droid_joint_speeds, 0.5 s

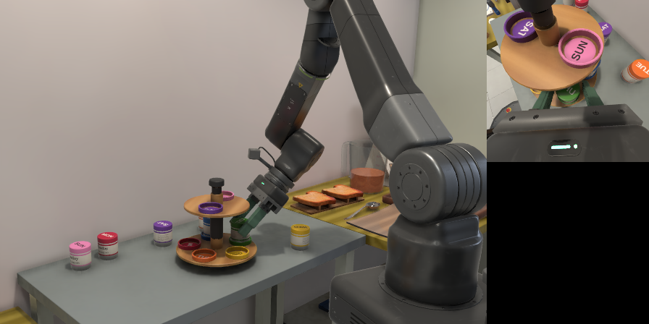R joints -3 50 94 63 48 52, 503 140 861, 9 67 -74, 99 -14 0, 56. Torso joints 486. Camera -567 652 1309, 87 -42 -24, -43 -90 1

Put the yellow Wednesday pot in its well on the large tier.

[0.18, -0.19, 0.15, -0.02, 0.00, 0.07, 0.49, 0.000]
